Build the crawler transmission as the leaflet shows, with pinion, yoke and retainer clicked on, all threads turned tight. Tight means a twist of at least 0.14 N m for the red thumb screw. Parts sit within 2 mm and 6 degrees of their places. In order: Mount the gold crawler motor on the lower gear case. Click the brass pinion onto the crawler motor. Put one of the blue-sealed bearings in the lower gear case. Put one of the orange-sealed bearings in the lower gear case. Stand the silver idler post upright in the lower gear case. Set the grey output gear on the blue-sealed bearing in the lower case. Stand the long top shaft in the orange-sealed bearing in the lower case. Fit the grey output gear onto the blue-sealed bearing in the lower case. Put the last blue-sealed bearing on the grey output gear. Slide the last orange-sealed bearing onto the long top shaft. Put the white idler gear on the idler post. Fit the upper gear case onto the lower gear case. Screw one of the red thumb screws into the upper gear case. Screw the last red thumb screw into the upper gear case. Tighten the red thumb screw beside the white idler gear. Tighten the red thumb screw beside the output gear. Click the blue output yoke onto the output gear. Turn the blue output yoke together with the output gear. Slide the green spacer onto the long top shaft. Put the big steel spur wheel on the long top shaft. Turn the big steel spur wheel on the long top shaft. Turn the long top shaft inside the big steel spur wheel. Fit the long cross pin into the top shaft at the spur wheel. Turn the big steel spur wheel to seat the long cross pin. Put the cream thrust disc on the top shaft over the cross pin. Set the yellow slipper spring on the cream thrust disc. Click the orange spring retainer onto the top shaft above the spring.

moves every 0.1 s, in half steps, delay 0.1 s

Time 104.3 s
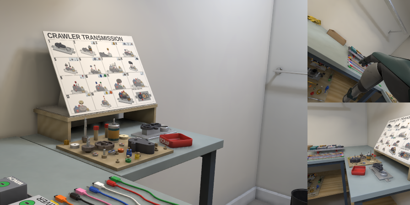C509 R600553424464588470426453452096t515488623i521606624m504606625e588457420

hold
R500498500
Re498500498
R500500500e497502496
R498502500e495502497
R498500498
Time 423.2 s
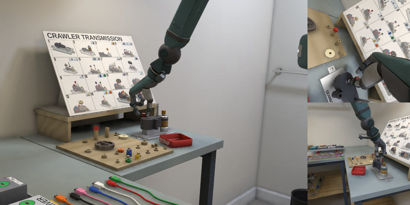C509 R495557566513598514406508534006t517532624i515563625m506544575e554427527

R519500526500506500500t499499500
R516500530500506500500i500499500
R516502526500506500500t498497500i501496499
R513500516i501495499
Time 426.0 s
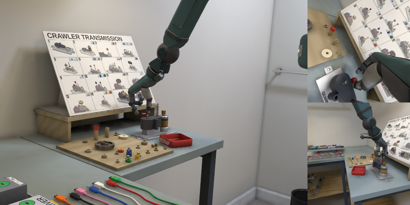C509 R494557567513598514406508534010t513529625i515563625m506544575e554428527

R527502508500504500500t505505499
R519500526500506500500t499499500
R515500533500508500500
R505500531t497498501
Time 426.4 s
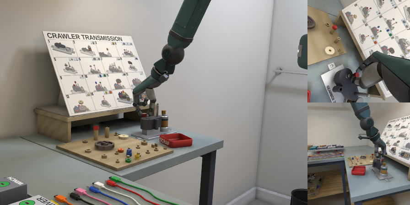C509 R497557569513598513407507537008t517532624i515567626m506544575e556427529

R483500527i500495499
R468500513500498500500
R472500490500496500500i500499500
R480498475500494500500
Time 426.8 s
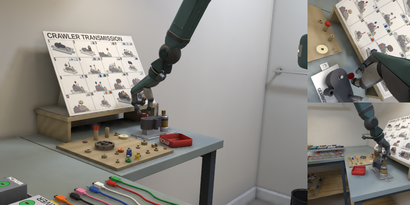C509 R493557572513598513407508537011t512527625i515563625m506544575e555430529

R484498470500494500500t504504499
R497500470500496500500t509506499
R520502469t513508499
R533506482500502500500t512506500
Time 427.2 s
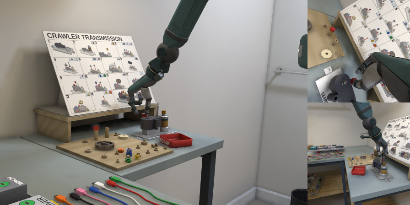C509 R493556567513598514406508534007t512531624i515563625m506544575e554428527

R529506507500504500500
R519500526500506500500t500499501
R517500532500508500500t496497501
R517500527
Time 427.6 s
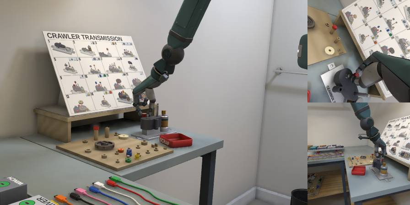C509 R497557570513598513407507537008t517532625i515567626m506544575e556427529

R513500516i500495499
hold
R500500500i500499500
hold
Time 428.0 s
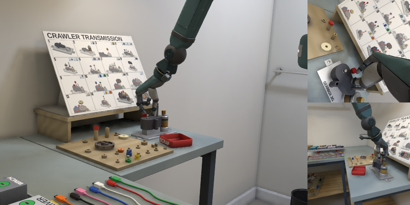C509 R499557572513598513408508538008t515530625i515563626m506544575e556427530

R500500500t500496500i500504500
Ri500505499
Ri500504500
hold
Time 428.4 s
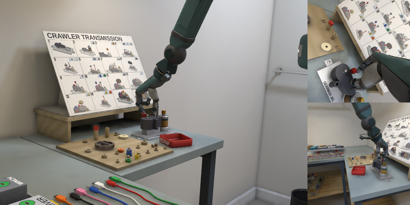C509 R499557571513598513408508538013t515527625i515567625m506544575e556427530

R497492499
R493476495i500499500
R480464479501494502500
R461458462503490505500
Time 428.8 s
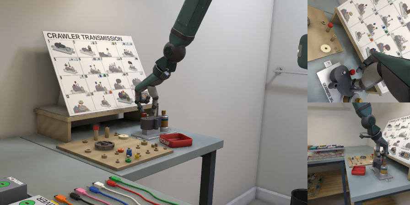C509 R497553570513598513407507537014t515527625i515567626m506544575e557424528

R445464443503486505500
R431472435504482507500
R425484429504482507500
R425492427504482507500
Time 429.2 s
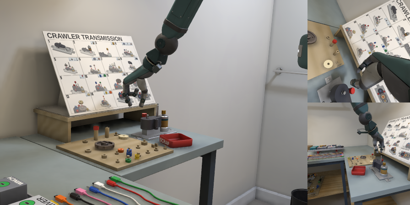C509 R484547558507598517404502526014t515527625i516567626m506544575e553422520

R425500427504482507500
R425508427505482509500
R428516430503484510500
R435522435502486508500
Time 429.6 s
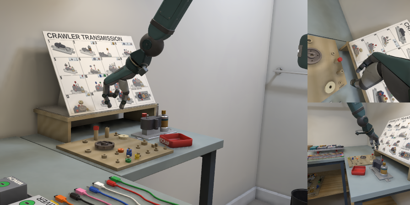C509 R468548544499598521401496514014t515527625i516567626m506544575e547427513

R446522445501488506500
R459520458501492506500
R473516471500494504500
R483510482
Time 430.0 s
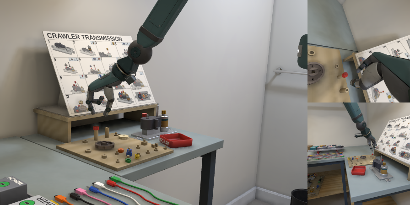C509 R459553535494598521401492508014t515527625i516567626m506544575e543433508

R490506490
hold
hold
hold
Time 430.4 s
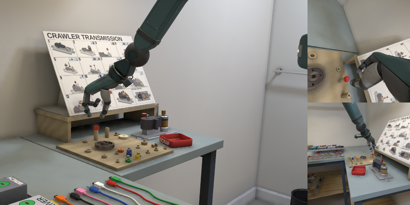C509 R457553534494598521401492507014t515527625i516567626m506544575e542435508

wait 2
R500514500
R502530499
R502540499
R500538500
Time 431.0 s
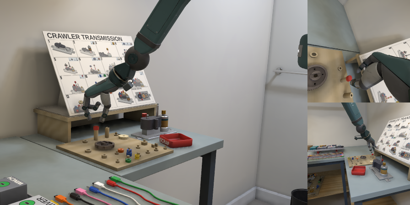C509 R458558534494598521401492507014t515527625i516567626m506544575e541439508

R500530500
R500520500
hold
R500502500
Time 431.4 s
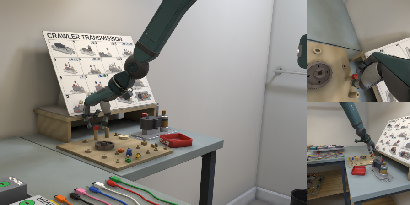C509 R458563534494598521401492507014t515527625i516567626m506544575e540443508

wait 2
Rt500507500i500495500
hold
Rt500507500i500495500
Rt500501499i500494500
